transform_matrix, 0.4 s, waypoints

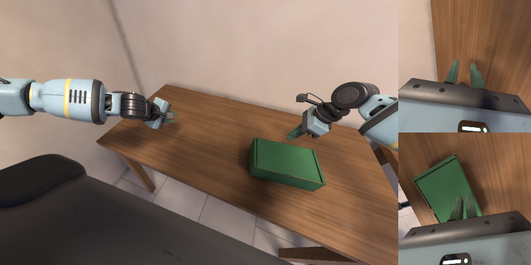R 616 -196 146, 4 29 -96, 99 -16 0, 8. L 556 292 144, 68 -18 -71, -69 20 -70, 26. Base. Head 20 48. Camera 173 27 543, 63 23 -74, 34 -94 0
right matrix: 0.156 0.987 0.044 0.616 0.944 -0.162 0.286 -0.196 0.289 -0.003 -0.957 0.146; gripper: 0.008
left matrix: -0.264 -0.686 0.678 0.556 -0.964 0.197 -0.177 0.292 -0.012 -0.700 -0.714 0.144; gripper: 0.026
base: 0.000 0.000 0.000
head: 0.349 0.836

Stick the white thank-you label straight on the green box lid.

right matrix: 0.156 0.987 0.044 0.616 0.944 -0.162 0.286 -0.197 0.289 -0.003 -0.957 0.146; gripper: 0.009
base: -0.001 0.067 0.025
